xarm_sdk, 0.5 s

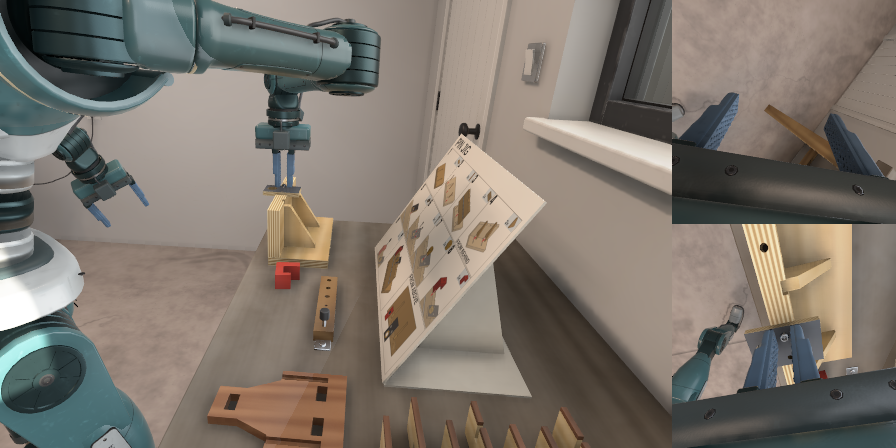R 487 -39 978, 0 -1 -100, 61 -79 1, 15. L 299 316 861, 49 9 -87, 83 -36 43, 88. Base. Camera -146 -682 1240, 73 57 -37, 63 -78 5
right.set_servo_cartesian([487.1, -38.9, 978.1, 179.5, 0.1, 37.9])
right.set_gripper_position(115)
left.set_servo_cartesian([298.8, 316.0, 861.3, 153.6, -14.5, 73.9])
left.set_gripper_position(683)
base.move(0.0, 0.0, 0.0)

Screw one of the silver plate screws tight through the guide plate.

right.set_servo_cartesian([487.1, -39.0, 977.9, 179.5, 0.1, 37.9])
right.set_gripper_position(0)
left.set_servo_cartesian([298.7, 315.9, 861.2, 153.6, -14.5, 73.9])
base.move(0.0, 0.1, 0.0)
